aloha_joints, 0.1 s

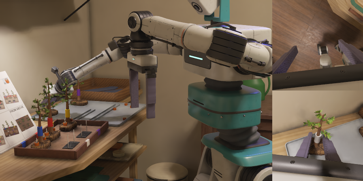R joints 87 58 -122 52 45 -50 100, 564 -759 64, 29 -77 -57, -94 -35 0, 33. L joints 106 42 -86 109 -74 99 -111, 408 165 231, 0 0 -100, 0 -100 0, 128. Torso joints 363. Base. Camera 853 1406 559, -32 -93 -20, -94 33 -2
[1.851, 0.734, -1.508, 1.908, -1.289, 1.734, -1.937, 1.00, 1.512, 1.007, -2.124, 0.912, 0.785, -0.880, 1.737, 0.26, 0.363, 0.000, 0.000, 0.000]

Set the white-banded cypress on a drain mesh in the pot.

[1.851, 0.734, -1.508, 1.908, -1.289, 1.734, -1.936, 1.00, 1.512, 1.006, -2.124, 0.912, 0.785, -0.880, 1.737, 0.07, 0.363, 0.000, 0.000, 0.000]
